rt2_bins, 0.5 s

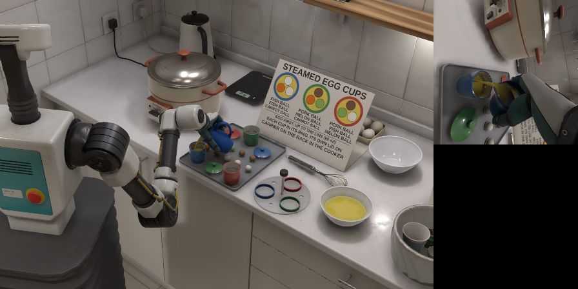R 523 -372 82, 15 -50 -85, 97 25 3, 64, tips 17 5 126, 22 82 126, 4 85 126, -12 80 122, -27 88 110. Base. Camera -1059 -636 1236, 80 13 -59, 17 -99 0

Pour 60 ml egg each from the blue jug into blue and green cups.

0 128 129 127 130 128 128 126 128 128 128 128 128 128 128 128 128 128 128 128 128 128 128 128 128 128
